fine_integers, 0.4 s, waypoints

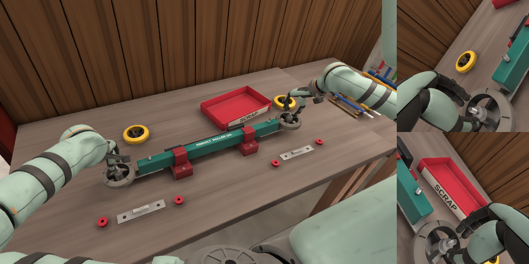R 531 -327 110, -1 0 -100, 97 25 -1, 27, tips 12 20 104, 18 59 105, 4 59 105. L 533 326 109, -1 0 -100, -97 26 1, 28, tips 12 -19 105, 18 -59 105, 4 -60 106. Base. Camera 39 285 636, 67 -31 -67, -41 -91 1
53050,-32656,11048,-19138,-24778,36,2687,1240,1969,10445,1795,5916,10539,394,5918,10496,53321,32555,10949,19069,-24916,-98,2753,1226,-1925,10479,1788,-5918,10525,387,-5958,10556,0,0,0

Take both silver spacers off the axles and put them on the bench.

52930,-32615,8738,-19170,-24818,17,2704,1255,2000,10448,1799,5921,10537,398,5848,10490,53172,32572,8657,19116,-24927,-82,2774,1238,-1894,10475,1784,-5863,10507,390,-5964,10553,-9,17,2
